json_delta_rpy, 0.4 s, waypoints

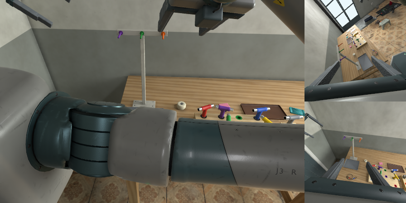R 329 -352 1387, 75 27 -61, 25 -96 -11, 88. L 553 100 1348, 16 -77 -62, -91 13 -38, 128. Camera -123 -355 1535, 76 12 -64, 16 -99 1

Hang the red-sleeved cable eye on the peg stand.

{"right": {"position": {"x": 39.1, "y": -9.4, "z": -49.2}, "rotation": {"roll": -2.3, "pitch": 6.5, "yaw": 14.0}, "grip": 0.37}, "left": {"position": {"x": 0.8, "y": -0.3, "z": -0.3}}}
